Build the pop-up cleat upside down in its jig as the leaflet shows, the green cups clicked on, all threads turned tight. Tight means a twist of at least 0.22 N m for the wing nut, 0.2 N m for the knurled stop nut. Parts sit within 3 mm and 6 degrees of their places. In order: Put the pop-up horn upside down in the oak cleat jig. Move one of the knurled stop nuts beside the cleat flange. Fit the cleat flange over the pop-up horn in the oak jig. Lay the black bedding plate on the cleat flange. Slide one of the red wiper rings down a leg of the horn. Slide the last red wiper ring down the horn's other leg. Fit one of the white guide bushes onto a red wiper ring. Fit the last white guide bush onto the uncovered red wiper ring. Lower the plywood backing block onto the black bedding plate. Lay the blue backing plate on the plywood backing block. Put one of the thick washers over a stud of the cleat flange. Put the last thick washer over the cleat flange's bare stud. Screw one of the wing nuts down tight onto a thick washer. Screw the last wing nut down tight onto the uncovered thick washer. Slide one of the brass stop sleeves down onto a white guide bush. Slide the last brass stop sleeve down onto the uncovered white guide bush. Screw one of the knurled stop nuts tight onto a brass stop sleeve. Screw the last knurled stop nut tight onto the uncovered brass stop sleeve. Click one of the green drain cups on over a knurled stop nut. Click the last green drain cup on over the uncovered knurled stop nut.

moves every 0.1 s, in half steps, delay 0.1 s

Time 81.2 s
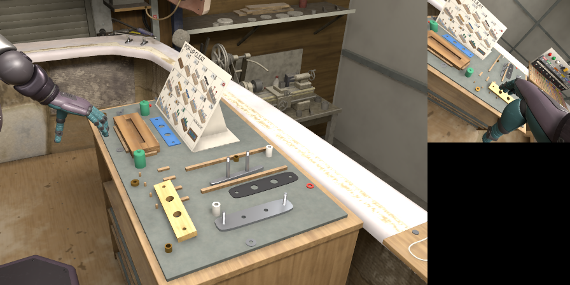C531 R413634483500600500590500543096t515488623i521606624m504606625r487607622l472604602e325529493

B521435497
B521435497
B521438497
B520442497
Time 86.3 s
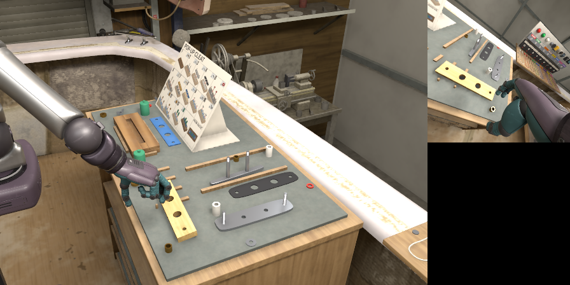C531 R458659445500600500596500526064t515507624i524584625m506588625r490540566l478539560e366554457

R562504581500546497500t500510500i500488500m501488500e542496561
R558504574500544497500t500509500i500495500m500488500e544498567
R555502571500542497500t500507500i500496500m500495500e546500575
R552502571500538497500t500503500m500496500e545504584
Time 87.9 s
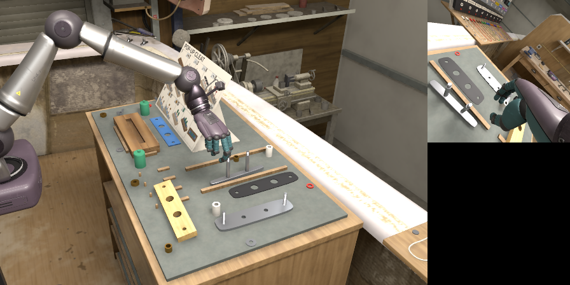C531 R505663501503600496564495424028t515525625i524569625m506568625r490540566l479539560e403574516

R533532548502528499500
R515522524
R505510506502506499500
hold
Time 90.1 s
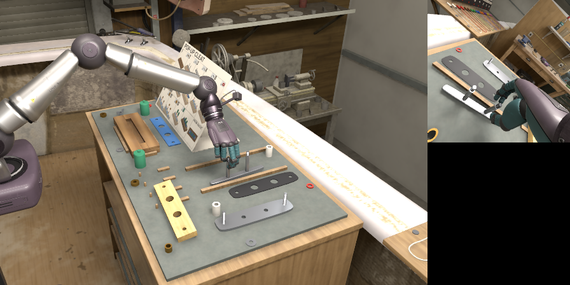C531 R512676512503600495547495412028t515525625i524568625m506568625r490540566l479539560e414592524

hold
R499498498
hold
Rt500506500i500495500m500495500
hold
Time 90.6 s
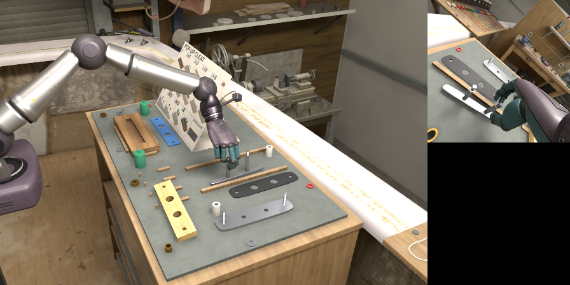C531 R512677512503600495547495412028t515525625i524568625m506568625r490540566l479539560e414592524

Rt500506500i500495500m500495500
Rt500505500i500495500m500495500
Rt500505500i500495500m500495500
Rt500505500i500494500m500494500
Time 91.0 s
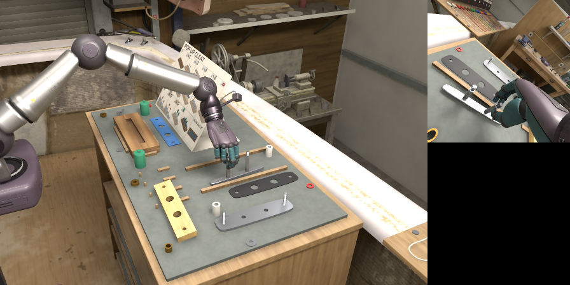C531 R512677512503600495547495412015t515532625i524562626m506562626r490540566l479539560e414592524

Rt500500499i500494500m500494500
Rt500499500i500494500m500494500
Ri500499500m500494500
Rt500505499i500498499m500499499r500500499l500500499
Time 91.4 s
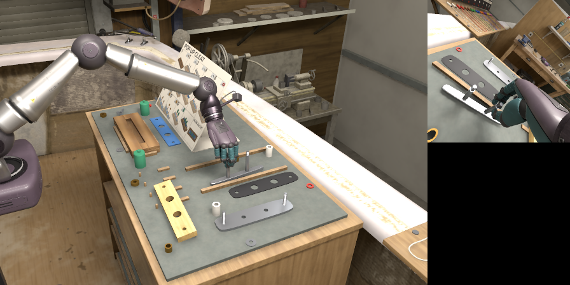C531 R512677512503600495547495412007t515534624i524556626m507555626r490540566l479539560e414592524

Rt501512497i499497498m499499498r500500497l500500498
Rt501516495i499494498m499497497l501500497
R499496498t501512496i499495498r500500497
R499482498t501507498m500497499r500500497l501501497
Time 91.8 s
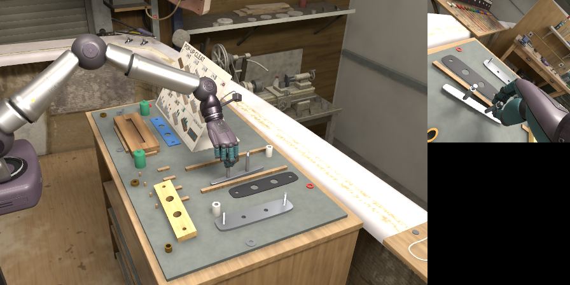C531 R512677512503600495547495412003t515537624i524556626m506554625r490540564l479539558e414592524

R499462498r500500497
R499430498i498494498m500498499r500500497l500500498
R498404497t501509497r500500497l500500498
R498382497t501510496i498493497m500497498l500500498
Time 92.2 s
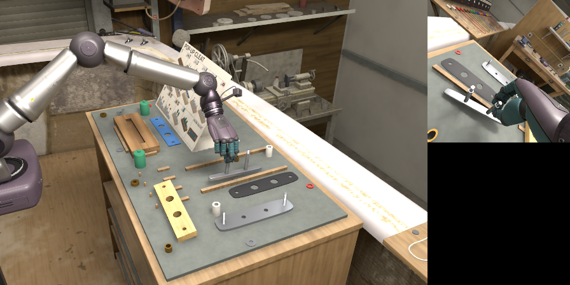C531 R512673513503600495547495412003t515537624i524556626m506553625r490540561l479540555e413591524

R498374497t501511496i498491497r500501498l500501498
R499370498r500501498l500501498
R499370498m500498499
R499370498i497490496r499501499l500501499
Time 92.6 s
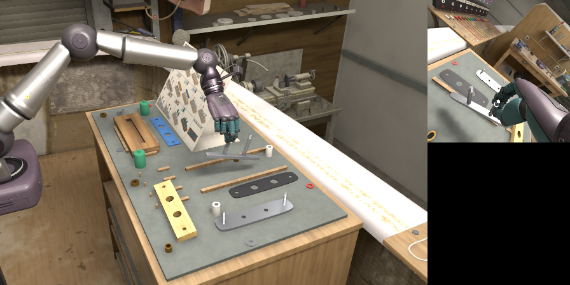C531 R512652512503600495547495412002t516537624i525557626m506553624r491541557l479541552e410584521

R499370498
R496370498
R488372504500496500500r500502499
R467382522500484500500
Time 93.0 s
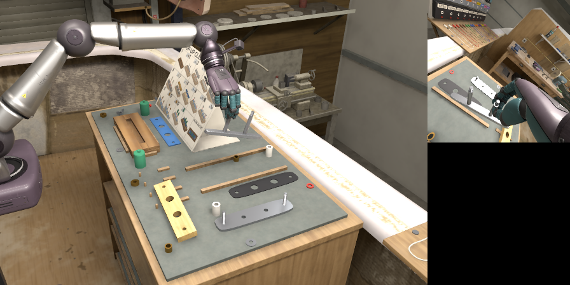C531 R512634512502600495547494412002t516537624i524557626m506553624r490541557l478542551e409581518

R438400541500470500500
R407438566500452500500
R385474580502442499500
R371506591502434499500
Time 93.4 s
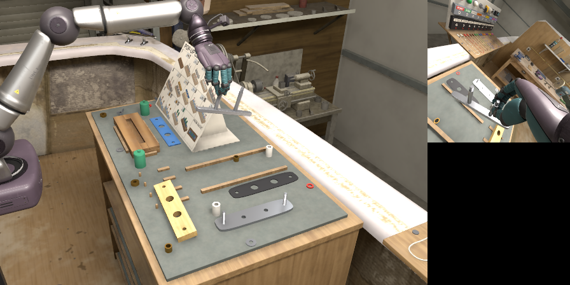C531 R503618520503600495561494421002t516537624i524557626m506552624r490543556l478542551e399572517

R366520594500432500500
R364526596500430500500t499511497i498489496m500499501
R365528597500430500500
R366528594500430500500
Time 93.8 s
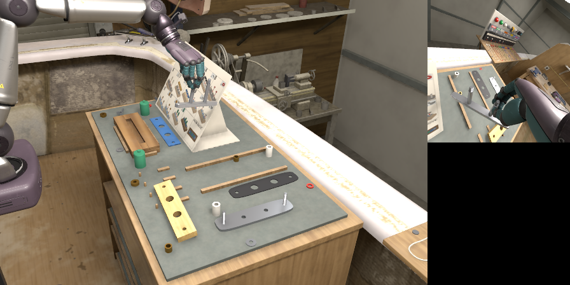C531 R486620533505600497583494445002t516537624i524557626m506552624r490543556l478542551e378559511

R366528594501430502500
R366526594501430502500t502511496m500498498
R366526594501430502500
R366526594503430500500
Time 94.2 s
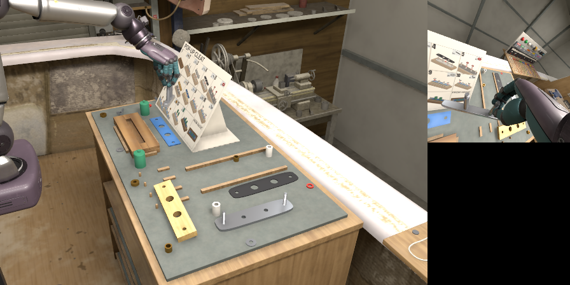C531 R462626551505600499599495484002t513537624i525556626m506554625r490543556l478542551e365553502

R366528594503430500500
R369540592501432502500
R379558585500436500500
R403590567500450500500
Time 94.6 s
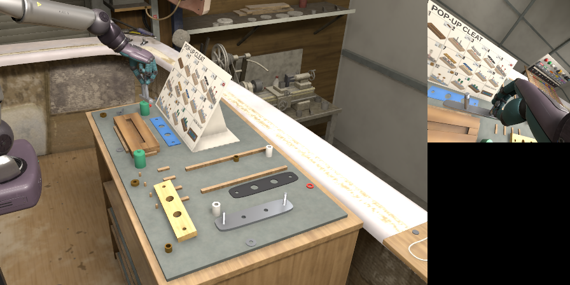C531 R442631566505600501597495522002t514537624i525556626m506554625r490543556l478542551e358551494

R432616546502464499500
R459620525501480502500
R480606510
R491568502t504511496i497489495m501497499
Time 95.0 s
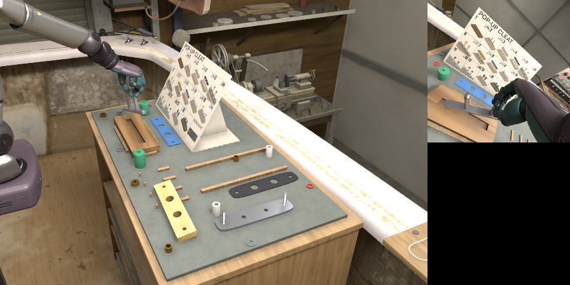C531 R431648575505600501591495540002t514537624i525556626m506554625r490543556l478542551e359551498

hold
hold
hold
R499498496
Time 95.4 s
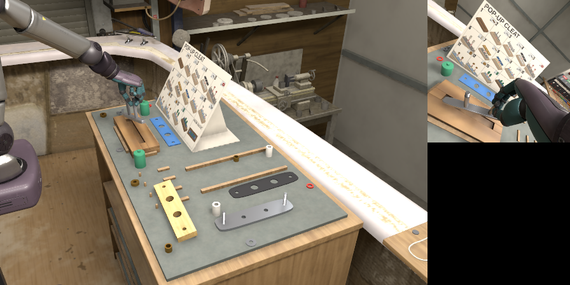C531 R431655575505600502591495541003t515537624i525556625m507553625r490543556l478542551e361553503

hold
hold
hold
hold
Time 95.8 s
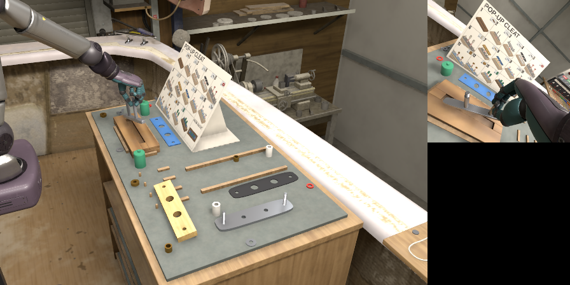C531 R431655575505600502591495541003t515537624i525556625m507553625r490543556l478542551e361553503

hold
R499498496i497489496m500498500
hold
hold
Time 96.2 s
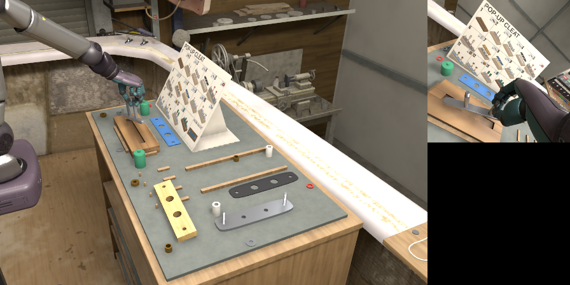C531 R431655575505600502591495541003t515537624i525556625m507553625r490543556l478542551e361553503

hold
R499498498502502499500
R499498498502506499500
R499502498500510500500
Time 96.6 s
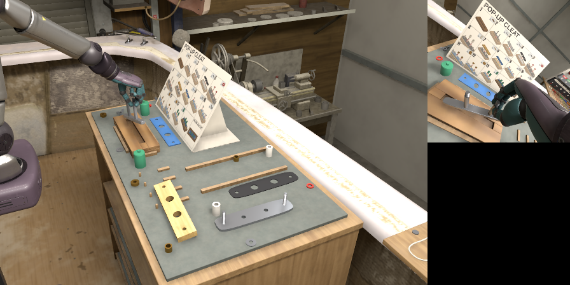C531 R431655574505600502591495541003t515537624i525556626m507553625r490543556l478542551e361553503

R498502497500514500500
R498506497500514500500
R498508497500514500500
R500512497500512500500
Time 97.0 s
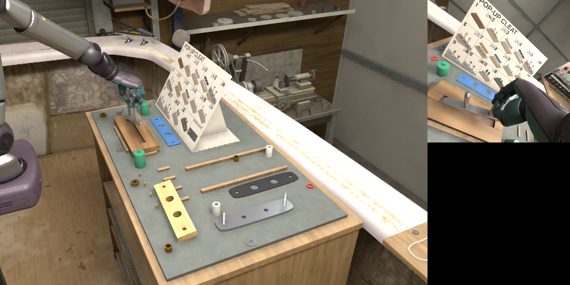C531 R431656575505600501593495535003t515537624i525556626m507553625r490543556l478542551e360553505

R499514498
R498510497501506502500t504512496m500499499
hold
R499500496
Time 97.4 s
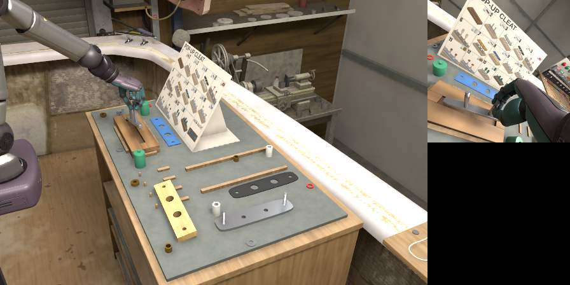C531 R431659575505600501595495530003t515537624i525556626m507553625r490543556l478542551e360554507

hold
R500498497502500499500
hold
hold
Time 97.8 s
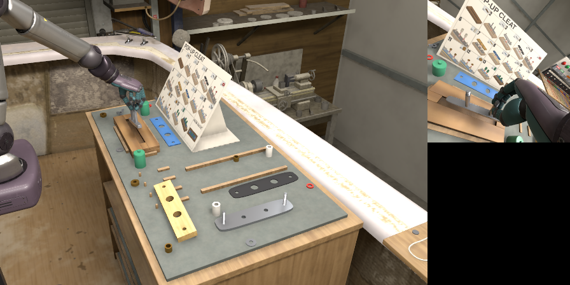C531 R431659574505600501595495529003t516537624i525556626m506553625r490543556l478542551e360554508

hold
R499494498500498500500
R497492500500496500500
R496490501500494500500
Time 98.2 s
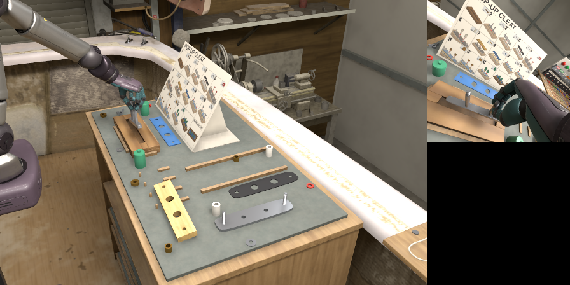C531 R431659575505600501595495530003t516537624i525556626m506553625r490543556l478542551e360554508

R496490501500492500500
R497492500500492500500
R497492500503492500500
hold
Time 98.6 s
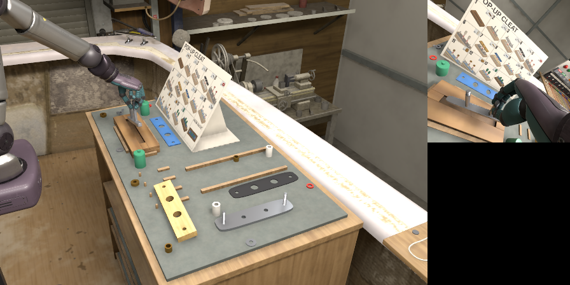C531 R430658575505600501594495533003t516537624i525556626m506553625r490543556l478542551e360554507

hold
hold
R499498498500500500500
hold
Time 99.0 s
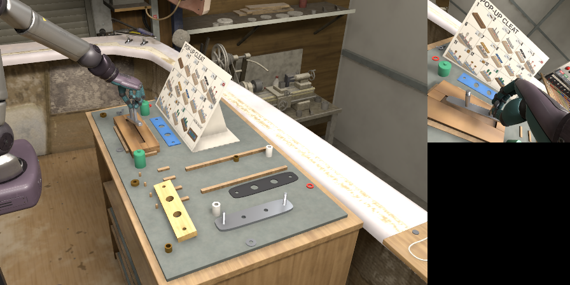C531 R430658575505600502593494535003t516537624i525556626m506553625r490543556l478542551e360553506

hold
R499504496
R498512494
R498520494
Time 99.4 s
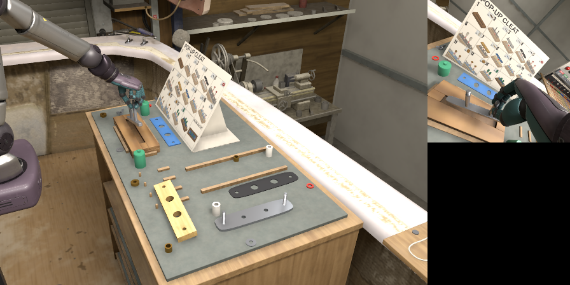C531 R430658575505600502593495535003t516537624i525556626m506553625r490543556l478542551e360553506

R499524496
R501526494
R501528492
R502530489
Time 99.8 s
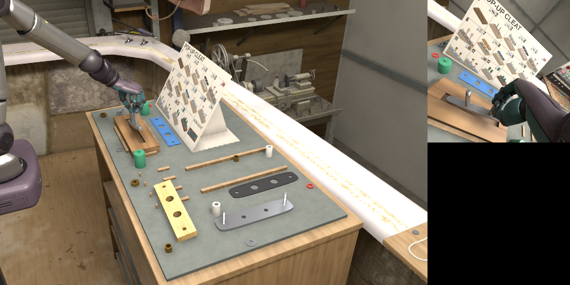C531 R431662575505600502593495535003t516537624i525556626m506553625r490543556l478542551e361554509

R500530487
R502528489
R502526489
R502522489
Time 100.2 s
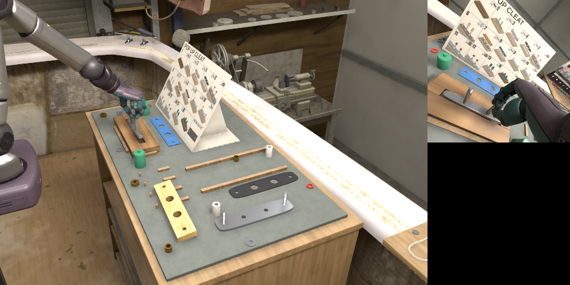C531 R431667574505600502593495535002t515537624i525556626m507553625r490543556l478542551e361556512

R502518489e505506514
R503516488
R503514488
hold
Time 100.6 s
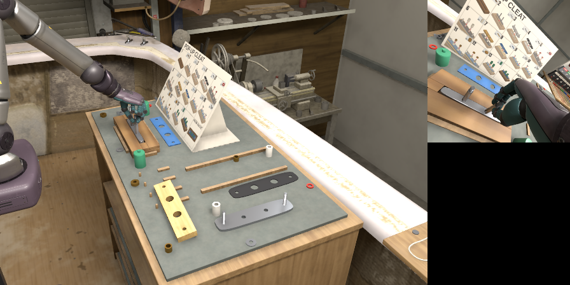C531 R431671572505600502593495535002t515537624i525555626m507553625r490543556l478542551e361557515

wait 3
R500500497t503509497i497492497
Rt501503499i499497499m500499500
Rt500499500i500501500m500501500
Rt500497500i501503500m500504500
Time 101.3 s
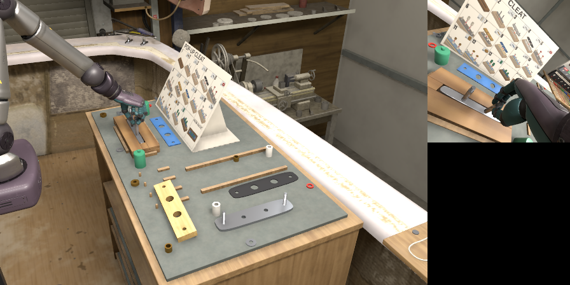C531 R432672572505600502593495535003t515536624i524556626m507553625r490543556l478542551e361557516

Rt500496500i500505500m500506500
Rt500485500i500516499m500517500r500498504l501498502
Rt500488500i499514499r500499503l500499503
Rt500493500i499508500r500498506l500498506
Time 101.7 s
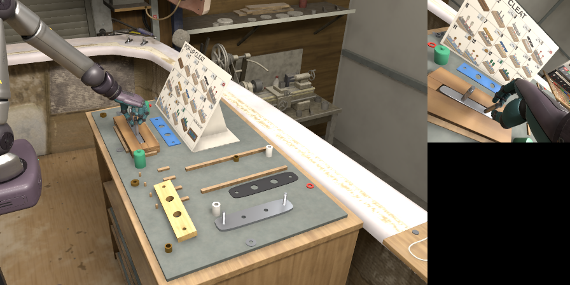C531 R432672571505600502593495535018t515529624i525563626m507561625r490542557l478541552e361557516

Rr500499505
Rr500500504l500500503
Rm500500501r500500502l501500502
Rr500500502
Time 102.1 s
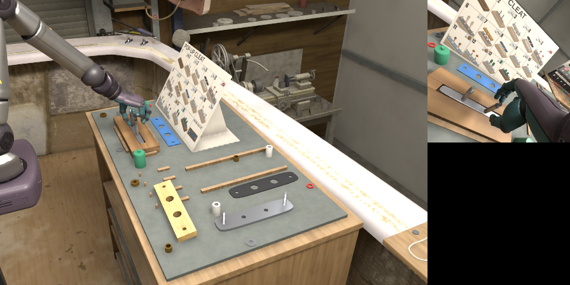C531 R432672572505600502593495535034t515522624i524571626m507571625r490541564l478540558e361557516

R498494497
R498476497500498500500r500500502l500500501
R498454497
R500432497498500504500
R503426498497500510500
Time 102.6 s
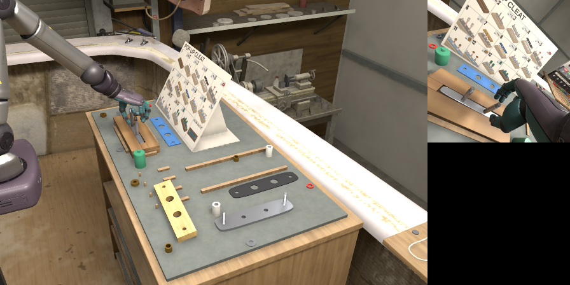C531 R432669572505600502593495536034t515522624i524571626m507571626r490541566l479539559e361556513

R502442499496500511500
R499466498
hold
hold
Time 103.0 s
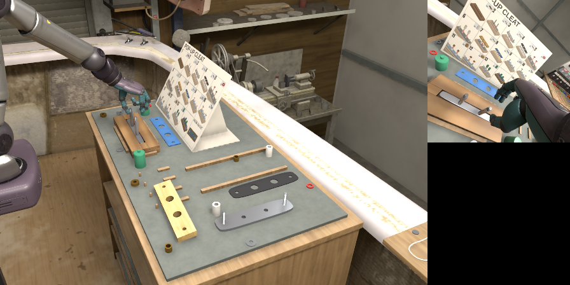C531 R432660571501600500593499536034t515522624i524571626m507571626r490541566l479539560e363553505

hold
hold
B500499500
B499490500
B498475500
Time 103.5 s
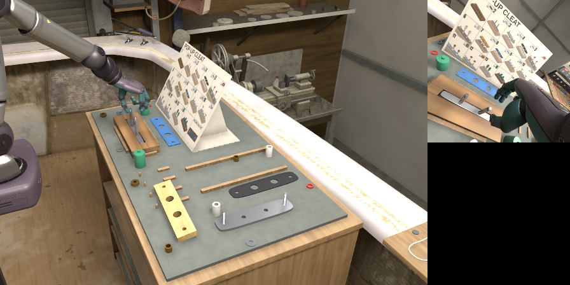C531 R432660572500600500593500536034t515522624i524571626m507571626r490541566l479539560e363553504

B498461499
B498456499
B498462499
B499477500
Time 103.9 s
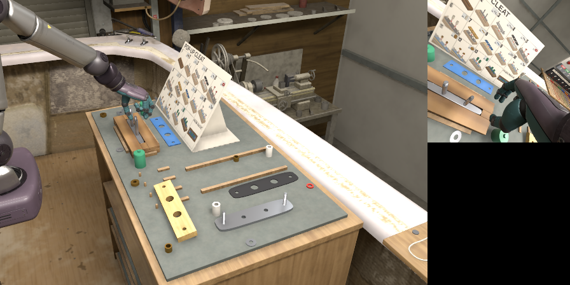C531 R438659556500600500594500535034t515522624i524571626m507571626r490541566l479539560e368553491

hold
hold
hold
hold
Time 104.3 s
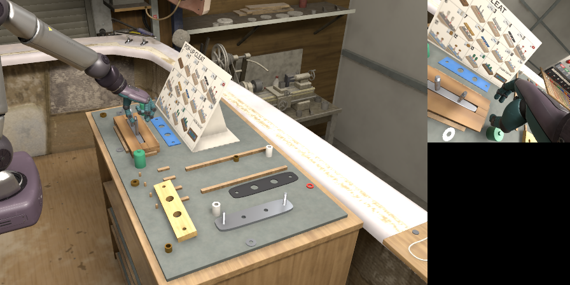C531 R439660554500600500593500536034t515522624i524571626m507571626r490541566l479539560e370553486

hold
hold
hold
hold
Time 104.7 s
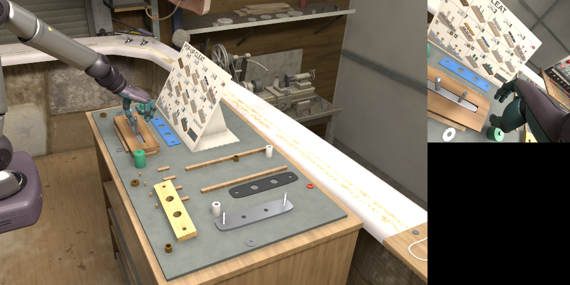C531 R439660554500600500593500536034t515522624i524571626m507571626r490541566l479539560e370553487

R500490483500488500500
R501484467500478500500
R500492450500464500500
R500504440500458500500
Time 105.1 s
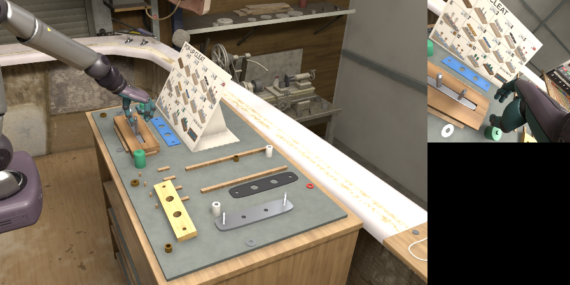C531 R439658551500600500591500542034t515522624i524571626m507571626r490541566l479539560e370553484

R500518436500454500500
R500522440500456500500
R501520444502458499500
R500520450502462499500e533500451
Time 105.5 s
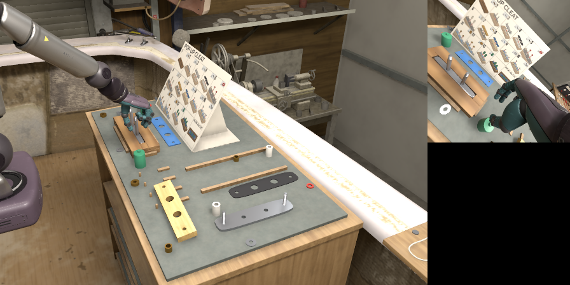C531 R438661542500600499578501562034t515522624i524571626m507571626r490541566l479539560e372551476

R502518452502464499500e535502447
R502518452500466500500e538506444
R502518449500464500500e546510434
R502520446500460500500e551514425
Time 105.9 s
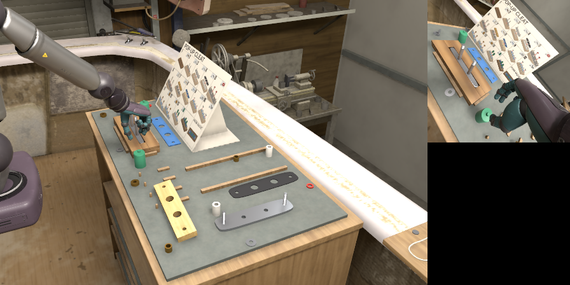C531 R439664535500600499565501576034t515522624i524571626m507571626r490541566l479539560e377552468

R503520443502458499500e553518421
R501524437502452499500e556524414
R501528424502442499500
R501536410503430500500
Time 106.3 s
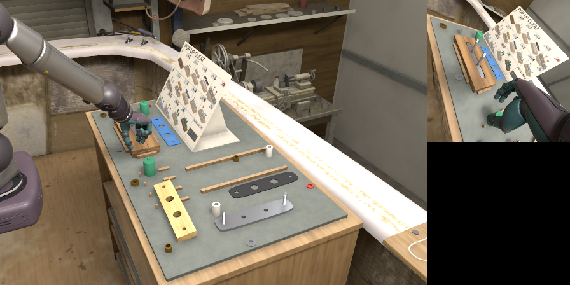C531 R439668527500600499549501587034t515522624i524571626m507571626r490541566l479539560e385554456

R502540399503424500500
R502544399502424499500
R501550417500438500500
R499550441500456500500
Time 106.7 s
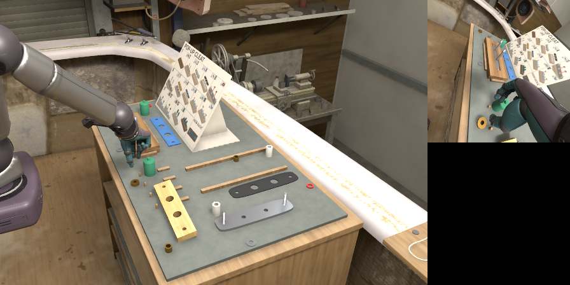C531 R439675511500600501508499600034t515522624i524571626m507571626r490541566l479539560e395562438

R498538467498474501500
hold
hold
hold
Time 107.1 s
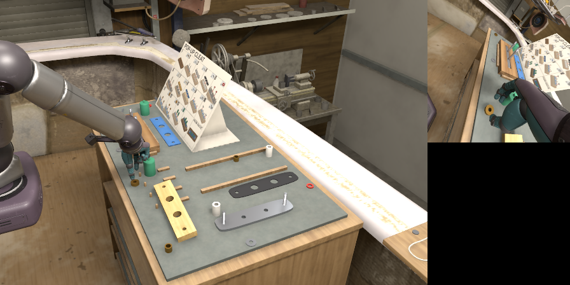C531 R439680506500600500493500600034t515522624i524571626m507571626r490541566l479539560e402568431

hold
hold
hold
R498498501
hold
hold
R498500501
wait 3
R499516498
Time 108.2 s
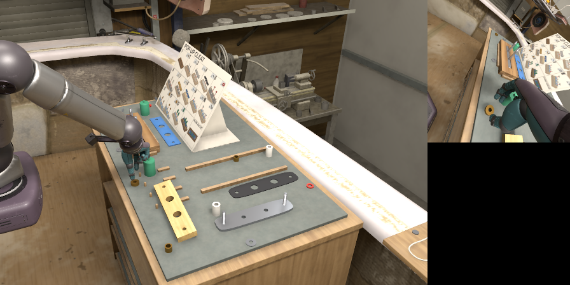C531 R439681506500600500492500600034t515522624i524571626m507571626r490541566l479539560e402568431

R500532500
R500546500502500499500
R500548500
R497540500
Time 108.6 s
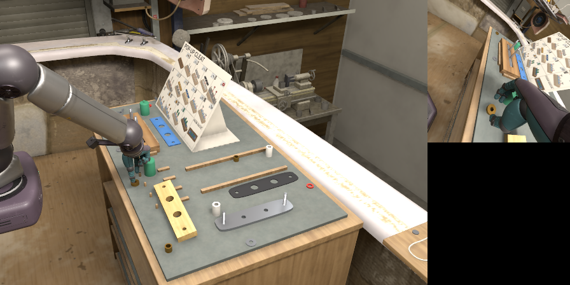C531 R439683506499600500492500600034t515522624i524571626m507571626r490541566l479539560e405571431

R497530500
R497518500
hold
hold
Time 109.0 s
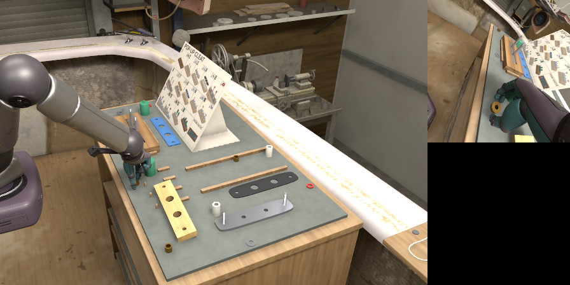C531 R439690506500600500492500600034t515522624i524571626m507571626r490541566l479539560e409574430

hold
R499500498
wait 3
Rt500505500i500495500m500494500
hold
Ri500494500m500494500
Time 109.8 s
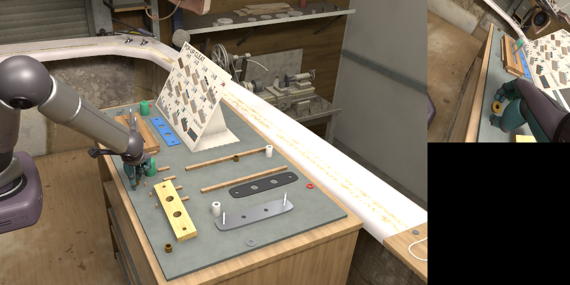C531 R439691506500600500492500600031t515523624i524570626m507570626r490541566l479539560e410575429

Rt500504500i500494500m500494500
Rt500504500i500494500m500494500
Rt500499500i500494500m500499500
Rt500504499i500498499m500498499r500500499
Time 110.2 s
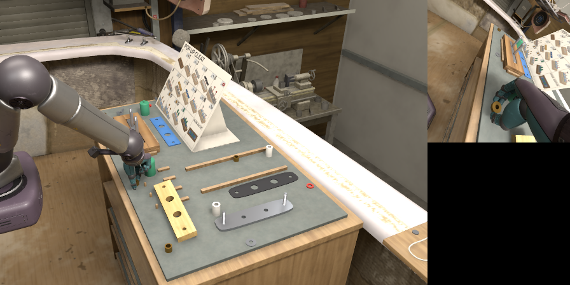C531 R439690506500600500492500600021t515527625i524563626m507563626r490541566l479539560e410575429

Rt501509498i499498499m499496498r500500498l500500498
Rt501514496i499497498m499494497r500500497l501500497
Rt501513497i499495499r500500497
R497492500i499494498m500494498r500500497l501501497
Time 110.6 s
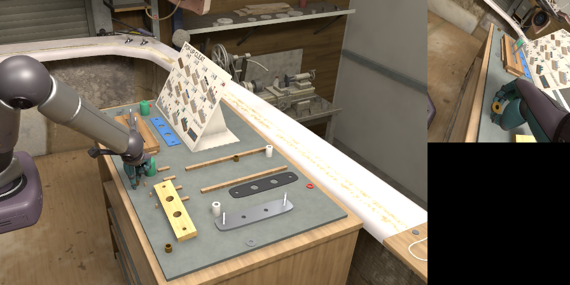C531 R439691506500600500492500600020t515528624i524562626m506562625r490541564l479539558e410575429

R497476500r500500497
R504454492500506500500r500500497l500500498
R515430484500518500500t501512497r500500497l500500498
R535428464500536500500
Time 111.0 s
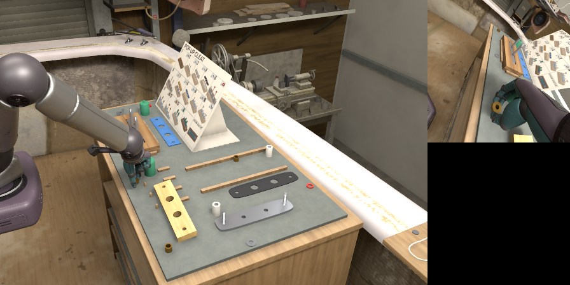C531 R439688506500600500493500600019t515528624i524562625m506562626r490540561l479540555e408573430

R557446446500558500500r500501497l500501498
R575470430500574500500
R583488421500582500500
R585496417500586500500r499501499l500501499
